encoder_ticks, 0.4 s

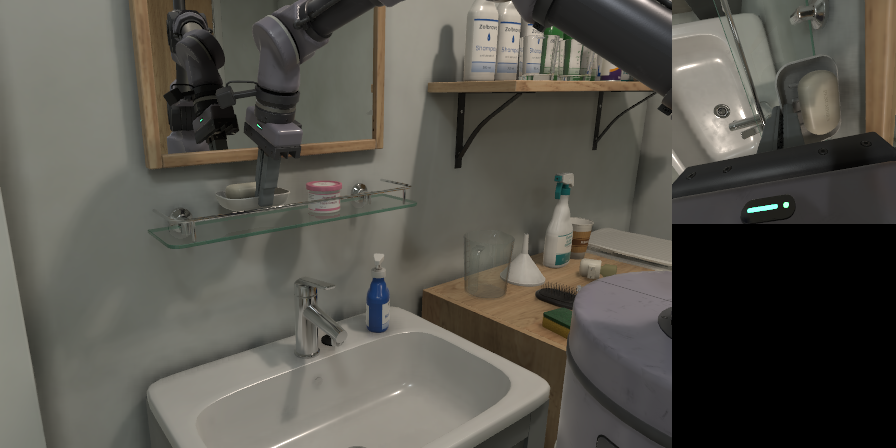R joints 74 48 62 -23 61 -87, 193 -650 326, 0 -32 -95, 0 -95 32, 3. Torso joints 279. Camera 584 116 500, -56 -79 -25, -81 58 -1
2889,2589,2756,1787,2743,1058,3,279

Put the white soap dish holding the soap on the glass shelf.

2890,2610,2760,1795,2704,1075,0,279
